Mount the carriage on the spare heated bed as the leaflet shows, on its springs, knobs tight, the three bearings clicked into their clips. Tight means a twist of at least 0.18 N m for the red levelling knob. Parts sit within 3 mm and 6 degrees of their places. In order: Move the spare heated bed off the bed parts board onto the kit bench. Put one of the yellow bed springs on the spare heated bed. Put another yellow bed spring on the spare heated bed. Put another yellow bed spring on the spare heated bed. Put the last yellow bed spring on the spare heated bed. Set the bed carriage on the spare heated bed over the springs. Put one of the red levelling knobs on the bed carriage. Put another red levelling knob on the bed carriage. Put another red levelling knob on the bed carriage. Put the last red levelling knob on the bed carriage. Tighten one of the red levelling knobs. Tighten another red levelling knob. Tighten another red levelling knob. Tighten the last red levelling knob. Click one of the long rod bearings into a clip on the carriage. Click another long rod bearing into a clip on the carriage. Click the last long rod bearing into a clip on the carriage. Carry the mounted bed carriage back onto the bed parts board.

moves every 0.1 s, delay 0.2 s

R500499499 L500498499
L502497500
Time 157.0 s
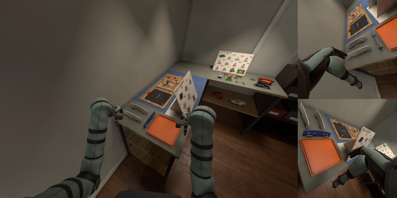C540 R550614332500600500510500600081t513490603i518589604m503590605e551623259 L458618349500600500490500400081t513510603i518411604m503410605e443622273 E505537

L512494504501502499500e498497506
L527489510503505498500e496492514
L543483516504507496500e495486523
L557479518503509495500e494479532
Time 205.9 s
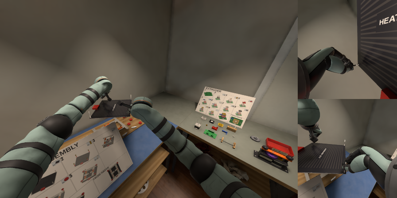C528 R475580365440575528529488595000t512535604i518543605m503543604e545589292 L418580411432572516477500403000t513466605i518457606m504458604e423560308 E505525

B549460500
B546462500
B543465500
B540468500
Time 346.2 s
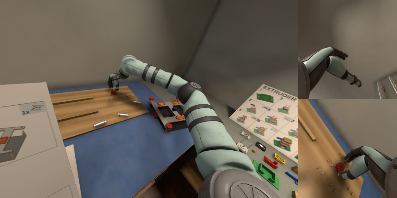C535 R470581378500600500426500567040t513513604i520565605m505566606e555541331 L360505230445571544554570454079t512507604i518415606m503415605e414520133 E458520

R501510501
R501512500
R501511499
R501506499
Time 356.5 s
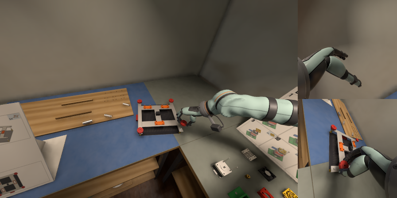C542 R550599320500600501418500558025t514520605i520557605m505557605e629538268 L375509317473571565526570434079t512507604i518415606m503415605e374527209 E488530

hold
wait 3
Rt499509498m500497499
hold
hold
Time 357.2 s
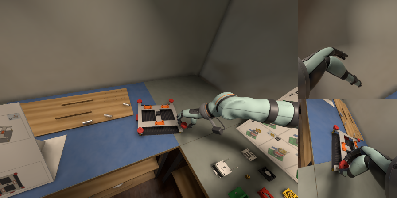C542 R550600319500600500417500556025t514520605i520557605m505557605e629538267 L375509317473571565526570434079t512507604i518415606m503415605e374527209 E488530

R499505501
R498511502
R498511501
R500508500
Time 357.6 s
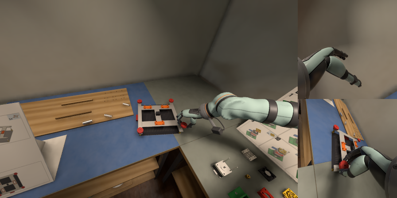C542 R550601319500600500417500556025t513520605i520558605m505558605e629539268 L375509317473571565526570434079t512507604i518415606m503415605e374527209 E488530

R501505499
R501503499
R500503499t501508498m500496499
R500504499
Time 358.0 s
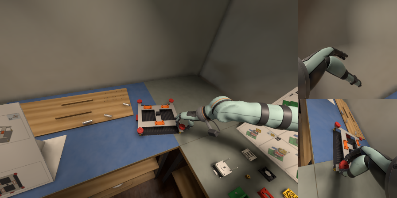C542 R550605320500600500418500557025t512520605i520558605m505558605e629542269 L375509317473571565526570434079t512507604i518415606m503415605e374527209 E488530

hold
hold
hold
R500498498
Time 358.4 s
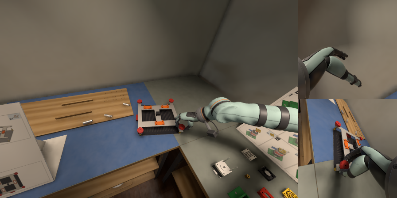C542 R549606320500600500418500557025t512520604i520557605m505558605e629543270 L375509317473571565526570434079t512507604i518415606m503415605e374527209 E488530

R500494498
R500495498
R500497497
R501500497
